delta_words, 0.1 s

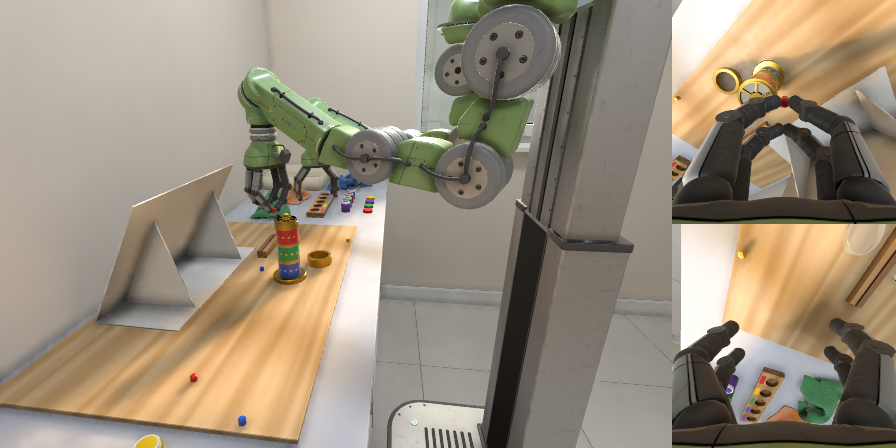R -69 311 1147, 0 100 0, -96 0 -29, 100, tips 19 -58 146, 18 59 147, -18 58 147, -18 -58 147. L -163 247 820, 0 100 0, -75 0 -66, 7, tips 19 12 147, 18 -11 147, -18 -6 145, -18 6 145. Base. Camera 1260, -1 34 94, 100 2 0

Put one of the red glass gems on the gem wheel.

R right 0 open 1t500499500i500500500m500500500r500501500 L right 8 up 1 away 25 cw 5 close 7t500492497i500511495m500506497r500494497 B500500500
